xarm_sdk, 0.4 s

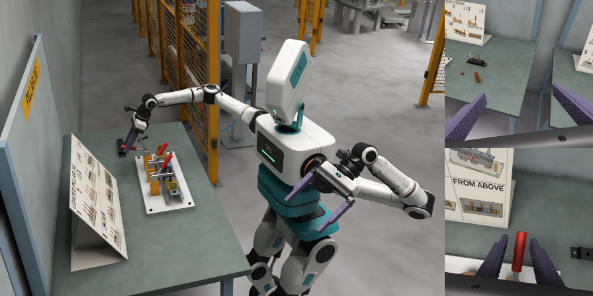R 605 -550 155, 50 -6 -87, -13 -99 0, 43. L 264 416 349, 80 5 -60, 20 -96 19, 128. Base. Camera 899 1220 1130, -36 -80 -49, -91 41 1
right.set_servo_cartesian([605.3, -549.7, 154.7, -180.0, -29.9, -7.3])
right.set_gripper_position(284)
left.set_servo_cartesian([264.1, 416.3, 349.4, 162.7, -51.4, 25.4])
left.set_gripper_position(850)
base.move(0.0, 0.0, 0.0)

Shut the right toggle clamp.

right.set_servo_cartesian([603.4, -552.0, 158.4, -180.0, -29.9, -7.8])
right.set_gripper_position(18)
left.set_servo_cartesian([264.1, 416.4, 349.4, 162.7, -51.4, 25.4])
base.move(-0.1, 0.0, 0.0)
